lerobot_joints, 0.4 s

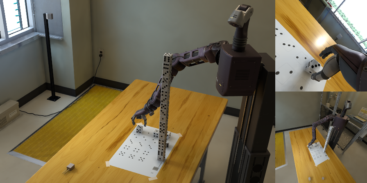R joints 57 43 -116 74 11 -39 115, 490 -288 59, -1 -1 -100, 94 -35 0, 57, tips 12 4 105, 19 74 106, 6 74 106, -9 34 55, -18 33 50. Torso joints 880. Base. Camera 661 1537 1261, -7 -88 -47, -100 7 2
{"j1.pos": 56.9, "j2.pos": 43.4, "j3.pos": -115.8, "j4.pos": 74.2, "j5.pos": 11.4, "j6.pos": -39.2, "j7.pos": 114.8, "grip.pos": 71, "thumb_x.pos": 12.3, "thumb_y.pos": 4.2, "thumb_z.pos": 104.7, "index_x.pos": 19.4, "index_y.pos": 74.0, "index_z.pos": 105.7, "middle_x.pos": 5.7, "middle_y.pos": 74.1, "middle_z.pos": 105.6, "ring_x.pos": -8.6, "ring_y.pos": 33.8, "ring_z.pos": 55.1, "little_x.pos": -18.2, "little_y.pos": 33.0, "little_z.pos": 49.6, "t1.pos": 879.7, "forward.pos": 0.0, "left.pos": 0.0, "turn_left.pos": 0.0}

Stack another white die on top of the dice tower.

{"j1.pos": 53.0, "j2.pos": 39.4, "j3.pos": -115.6, "j4.pos": 65.9, "j5.pos": 8.1, "j6.pos": -35.1, "j7.pos": 118.8, "grip.pos": 56, "thumb_x.pos": 12.4, "thumb_y.pos": 10.8, "thumb_z.pos": 104.7, "index_x.pos": 19.4, "index_y.pos": 67.8, "index_z.pos": 105.7, "middle_x.pos": 5.7, "middle_y.pos": 65.6, "middle_z.pos": 105.6, "ring_x.pos": -8.6, "ring_y.pos": 33.8, "ring_z.pos": 55.1, "little_x.pos": -17.5, "little_y.pos": 33.0, "little_z.pos": 48.9, "t1.pos": 880.0, "forward.pos": 0.0, "left.pos": 0.0, "turn_left.pos": 0.0}
